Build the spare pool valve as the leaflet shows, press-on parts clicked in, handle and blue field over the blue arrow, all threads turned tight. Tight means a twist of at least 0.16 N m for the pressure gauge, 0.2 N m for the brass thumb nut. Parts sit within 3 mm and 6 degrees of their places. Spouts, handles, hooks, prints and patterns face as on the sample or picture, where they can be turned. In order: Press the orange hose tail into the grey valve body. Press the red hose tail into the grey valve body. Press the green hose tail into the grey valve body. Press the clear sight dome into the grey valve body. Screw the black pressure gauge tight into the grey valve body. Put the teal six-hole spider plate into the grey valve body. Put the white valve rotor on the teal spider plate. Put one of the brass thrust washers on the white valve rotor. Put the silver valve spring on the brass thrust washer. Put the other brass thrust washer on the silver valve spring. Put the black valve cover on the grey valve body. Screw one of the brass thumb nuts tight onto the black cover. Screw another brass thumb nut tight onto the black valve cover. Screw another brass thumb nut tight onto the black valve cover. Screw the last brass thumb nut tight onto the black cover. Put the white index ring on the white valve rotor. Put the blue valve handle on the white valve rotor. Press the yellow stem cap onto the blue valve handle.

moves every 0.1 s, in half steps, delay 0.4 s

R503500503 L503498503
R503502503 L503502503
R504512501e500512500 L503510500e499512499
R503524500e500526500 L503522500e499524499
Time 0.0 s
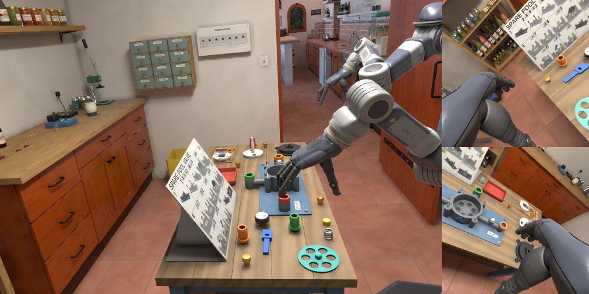C520 R615585592500600500404500528096t515488623i521606624m504606625r487607622l472604602e624552518 L543592416500600500596500472096t515512623i521394624m504394625r487393622l472396602e623589424

R503534500e500536500 L501534501e497536500
R501544501e501542499 L501542501e500542503
R503554503e504548498 L503550503e504546504
R503548503e503546500 L503546503e503542503
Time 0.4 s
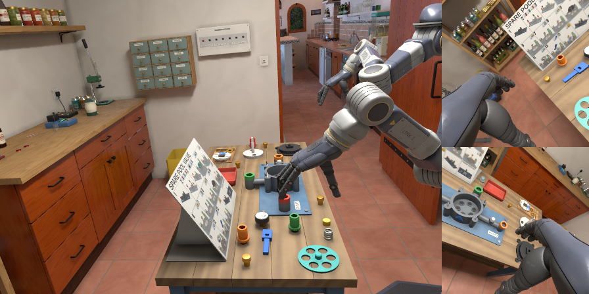C520 R615588592500600500404500528096t515488623i521606624m504606625r487607622l472604602e624555518 L543595415500600500596500472096t515512623i521394624m504394625r487393622l472396602e623592424

R504540501e501540499 L504540501e500540500
R504538501e500540500 L504538501e500540500
R501538501e500538500 L504536501e499538499
R501538501e500538500 L501536501e499538499
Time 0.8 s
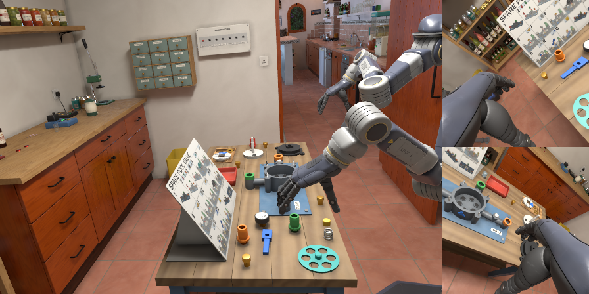C520 R615599592500600500404500528096t515488623i521606624m504606625r487607622l472604602e624565518 L543606416500600500596500472096t515512623i521394624m504394625r487393622l472396602e624601424

R501540501e500540500 L501536501e497538500
R504538501e499540501 L501536501e497540500
R504540501e500542500 L503538503e499540499
R503540503e500540500 L504538501e500540500
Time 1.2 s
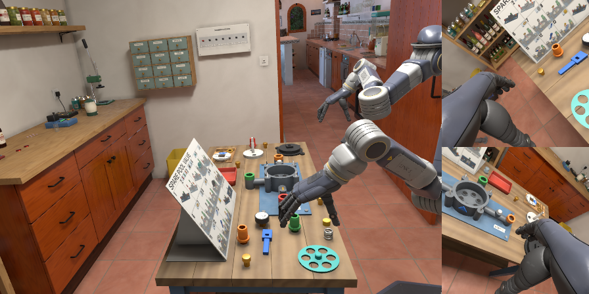C520 R615608592500600500404500528096t515488623i521606624m504606625r487607622l472604602e624574518 L543614416500600500596500472096t515512623i521394624m504394625r487393622l472396602e624610424

R501540501e500540500 L503538500e499540501
R501538501e500540500 L501536501e497540500
R501538501e500540500 L503538503e499540499
R503538503e499540501 L503538503e499540499
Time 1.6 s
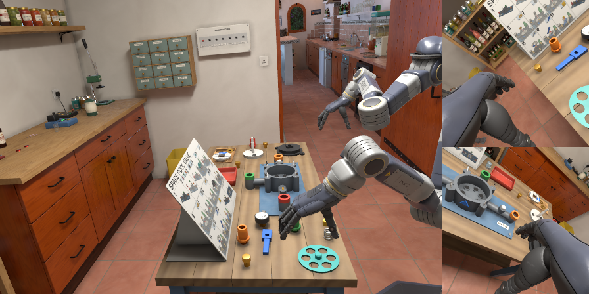C520 R615617592500600500404500528096t515488623i521606624m504606625r487607622l472604602e624583518 L543623416500600500596500472096t515512623i521394624m504394625r487393622l472396602e624619424

R504532501e497538503 L503530500e496538499
R503522500e496528502 L503518500e493528496
L501506501
hold
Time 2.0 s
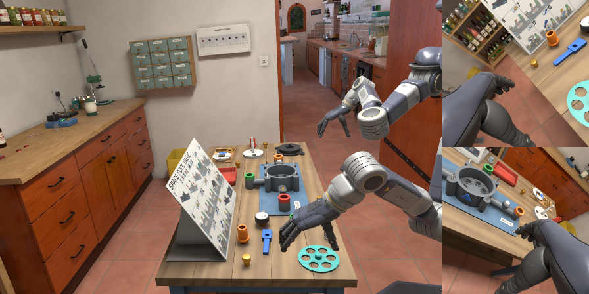C520 R615625592500600500404500528096t515488623i521606624m504606625r487607622l472604602e624592518 L543632416500600500596500472096t515512623i521394624m504394625r487393622l472396602e624628424

hold
hold
hold
hold
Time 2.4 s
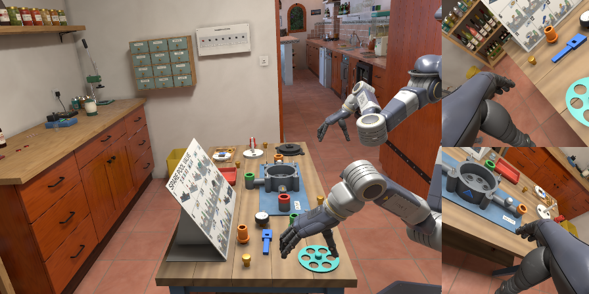C520 R615628592500600500404500528096t515488623i521606624m504606625r487607622l472604602e624595518 L543634415500600500596500472096t515512623i521394624m504394625r487393622l472396602e623632423

Lr500501500
Li501500500m501500500r500518501l500505503
R503500503 Li502500500r501547490l503533506
Lm502500500r502563461l507560489
Li502500500r502545449l507558460
Lr501518457l502530454
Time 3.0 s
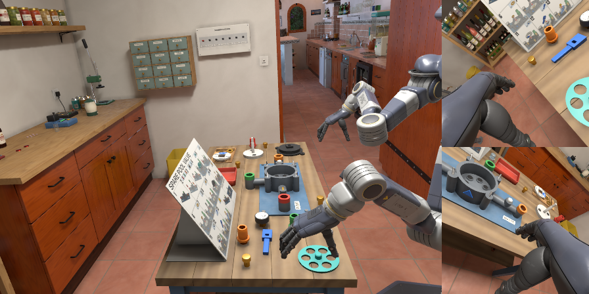C520 R615628592500600500404500528096t515488623i521606624m504606625r487607622l472604602e624595518 L543635416500600500596500472096t515512623i521394624m504394625r487394622l472396602e623632423

Lr501502480l500506469
Ll501499489
Lr500500498l501500496
Rr500499500
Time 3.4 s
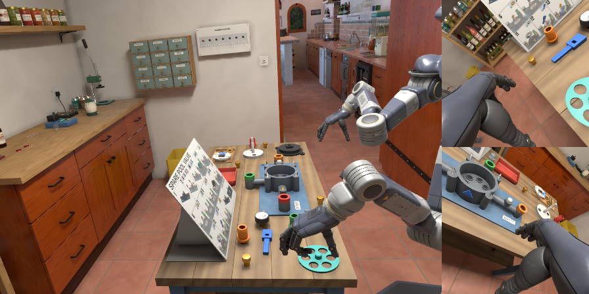C520 R615628592500600500404500528096t515488623i521606624m504606625r487607622l472604602e624595518 L543635416500600500596500472096t515512623i523395624m506394625r489459579l478461580e623632423

Ri501500500m501500500r500482501l500495503 Lr500500499
Ri502500500r501452490l503467506
Rm502500500r502437461l507440489
Ri502500500r502456449l507442460
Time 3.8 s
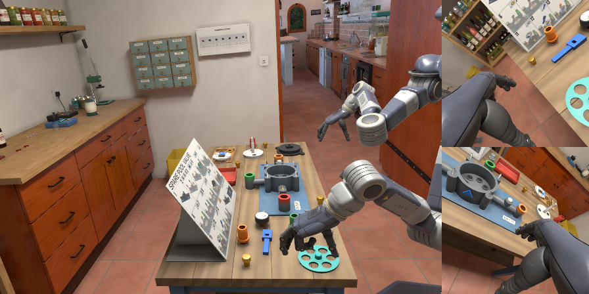C520 R615628592500600500404500528096t515488623i521606624m504606625r487607622l472604602e624595518 L543635416500600500596500472096t515512623i524395624m506394625r490460567l479461560e623632423

Rr501482459l502470454
Rr501497483l500494469
Rr501499496l501501489
Rr500500495l501500496
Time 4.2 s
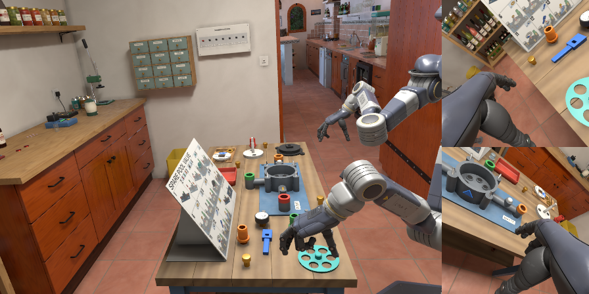C520 R615628592500600500404500528096t515488623i523605624m505606625r489547599l477556602e624595518 L543635416500600500596500472096t515512623i524395624m506394625r490460566l479461560e623632423

Rr500501496
R504500501499504501500r500500498
R506500503496508502500r500500499
R506498505495510503500e499504507
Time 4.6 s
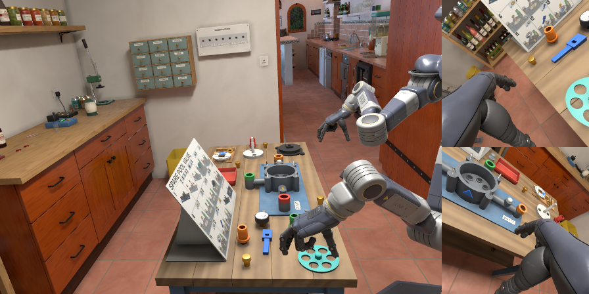C520 R615628592500600500404500528096t515488623i524605624m506606625r490539570l478539561e624595518 L543635416500600500596500472096t515512623i524395624m506394625r490460566l479461560e623632423

R506498508493514505500e499508507
R507498507490520505500e500506506
R509496508488524508500e498504509
R510494509486526509500e496504513
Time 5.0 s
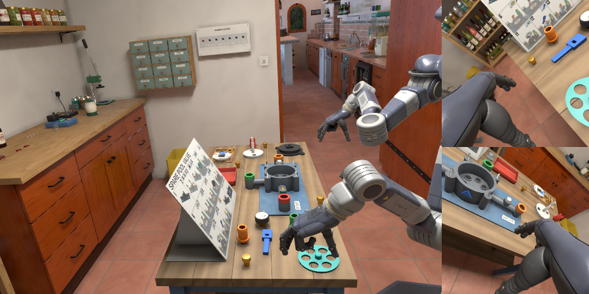C520 R615628592499600498405500532096t515488623i524605624m506606625r490540567l479539560e623595519 L543635415500600500596500472096t515512623i524395624m506394625r490460566l479461560e623632424

R512494511485530508500e498506511
R514494515484534509500e496506513
R514494515481536512500e497508516
R515492516480540514500e497508516
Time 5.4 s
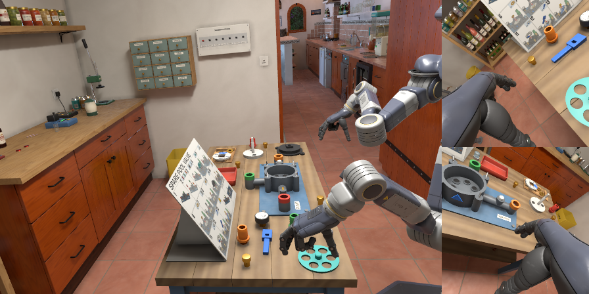C520 R616627594494599491411499546096t515488623i524605624m506606625r490540566l479539560e623596521 L543635416500600500596500472096t515512623i524395624m506394625r490460566l479461560e623632423

R517490517478542515500e497508516
R517490520478544518500e497510516
R520488523477548520500e498510517
R521486524474552520500e497510519
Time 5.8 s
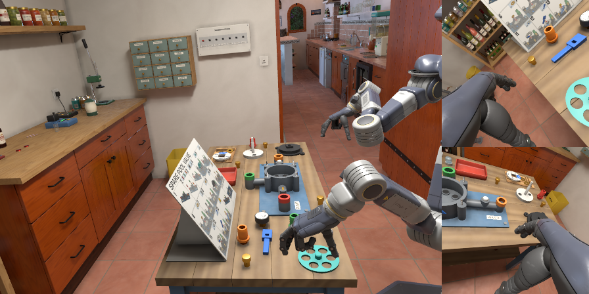C520 R618626596482596480427500568096t515488623i524605624m506606625r490540566l479539560e622598524 L543635416500600500596500472096t515512623i524395624m506394625r490460566l479461560e623632423

R523484526474552523500e497510521
R526480528475554526500e498512523
R529478531475556528500e501512525
R532474536475558531500e499514528
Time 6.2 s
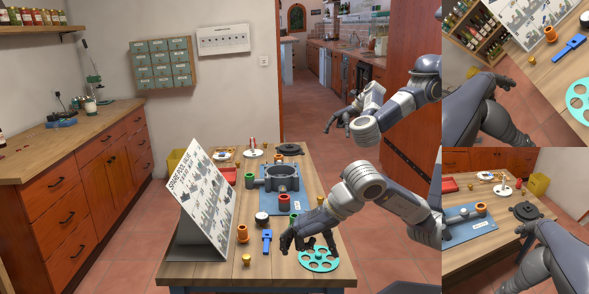C520 R621623600461588475455505589096t515488623i524605624m506606625r490540566l479539560e621600528 L543635416500600500596500472096t515512623i524395624m506394625r490460566l479461560e623632423

R533466541476558535500e499516531
R537450549482558541500e501520541
R540422560498552544500e503526556
R532394563522534538500e510532570
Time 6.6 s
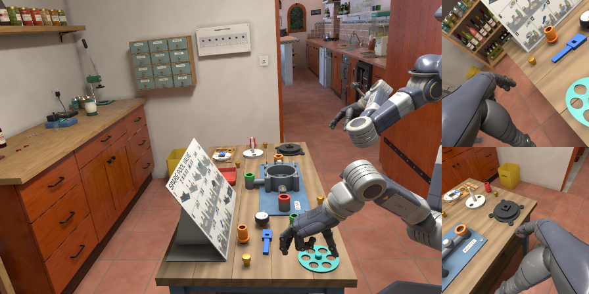C520 R625618607434573481492519598096t515488623i524605624m506606625r490540566l479539560e621603534 L543635416500600500596500472096t515512623i524395624m506394625r490460566l479461560e623632423

R513384549542508522500e515532570
R495390530555488501500e519530565
R484400512561478485500e523528561
R477410498561474477500e525528560
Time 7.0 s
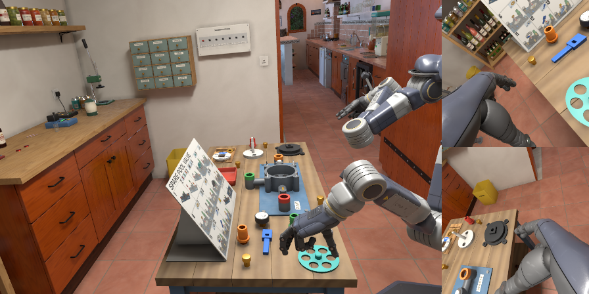C520 R632603619413548508523528593096t515488623i524605624m506606625r490540566l479539560e621608547 L543635416500600500596500472096t515512623i524395624m506394625r490460566l479461560e623632424

R472422489562474472500e530526554
R469436480561472468500e533528551
R465450474559472464500e538526550
R463462470556472464500e541526547
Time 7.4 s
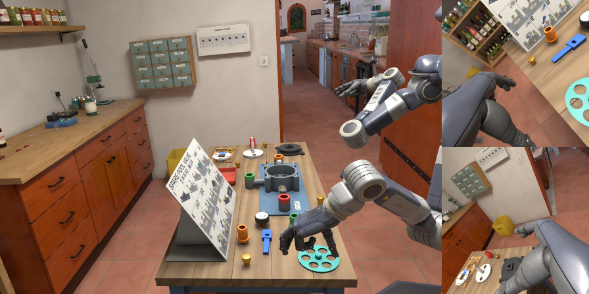C520 R630580625412545518514488598096t515488623i524605624m506606625r490540566l479539560e626614562 L543635416500600500596500472096t515512623i524395624m506394625r490460566l479461560e623632423

R461472465553470464500e541522547
R460476461551470467500e541516547
R458480460545470471500e540510549
R458480460541468475500e538502553
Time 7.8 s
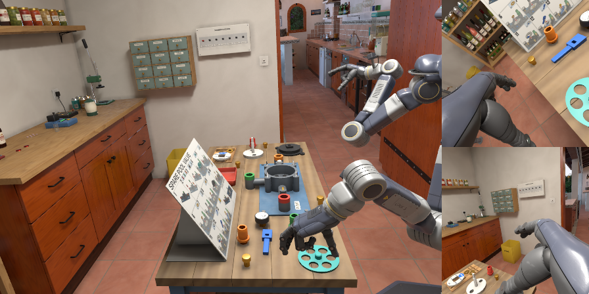C520 R623567621421557524486446583096t515488623i524605624m506606625r490540566l479539560e634619574 L543635416500600500596500472096t515512623i524395624m506394625r490460566l479461560e623632424

R457478459538466478500e539494556
R458478457533468481500e537486560
R461482457527468481500e539478564
R465490458522468482500e543474563
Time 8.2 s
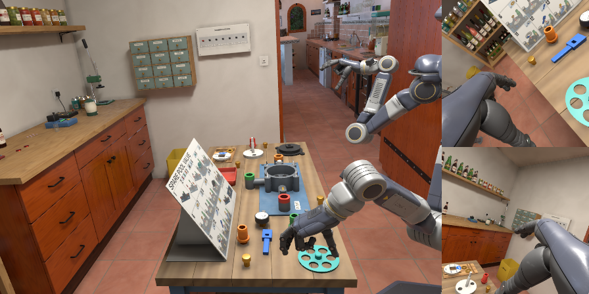C520 R614563612431566529454428553096t515488623i524605624m506606625r490540566l479539560e642621586 L543635416500600500596500472096t515512623i524395624m506394625r490460566l479461560e623632423

R469500459517470481500e546470560
R474512463512474478500e550468558
R480522471507478474500e553466555
R487532478504480471500e551466548
